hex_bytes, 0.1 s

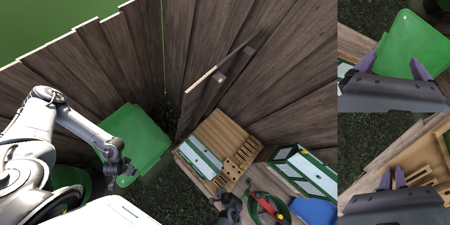R 329 994 -160, 0 100 0, -26 0 96, 15. L -226 785 8, 0 100 0, -88 0 48, 94. Base. Camera 1020, 0 92 40, 100 0 0

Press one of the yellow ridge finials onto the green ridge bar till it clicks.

7FF8007998018027E4FFF800800800800800800000800800800
